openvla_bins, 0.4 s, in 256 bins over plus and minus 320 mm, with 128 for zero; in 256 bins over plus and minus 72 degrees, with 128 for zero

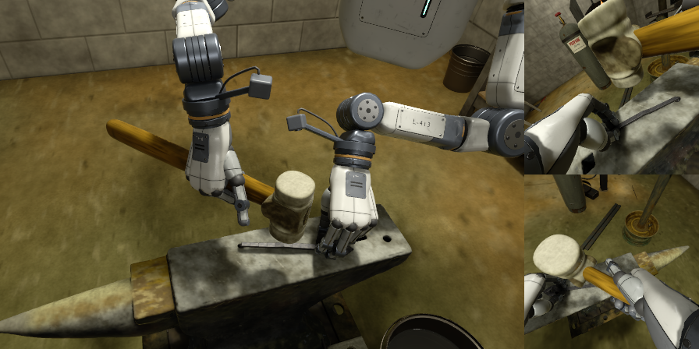R -24 32 605, 47 47 74, -42 86 -28, 0, tips 64 97 78, 21 33 77, 5 30 64, -11 30 57, -27 33 62. L 102 116 631, -24 78 58, -8 -61 79, 4, tips 16 -38 123, 23 -57 124, 7 -58 125, -10 -43 56, -22 -42 51. Camera 539, 6 -70 -71

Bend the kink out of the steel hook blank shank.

128 126 126 127 129 127 0 128 128 128 128 128 128 128 128 128 128 128 128 128 128 128 128 128 128 128 128 128 1 128 126 127 128 129 128 128 129 128 128 128 128 128 128 128
